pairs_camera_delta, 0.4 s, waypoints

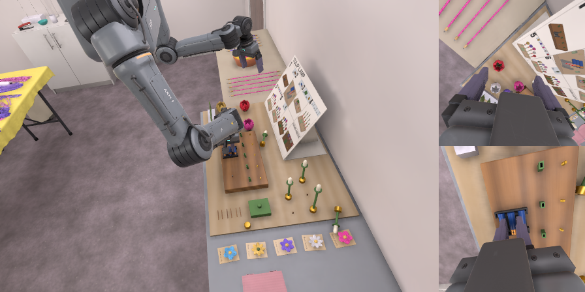R 44 11 1171, 11 51 85, 99 -17 -3, 20. L 159 -380 1252, 30 64 71, 66 40 -64, 94. Base. Camera 928, -13 -68 -72

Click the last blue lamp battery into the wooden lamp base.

R: position x=-1 y=-7 z=-4 rotation rx=+0.0 ry=+0.1 rz=+0.0 grip=-20 | L: position x=+0 y=+0 z=+0 | base forward=+0 left=+0 turn_left=+0.0
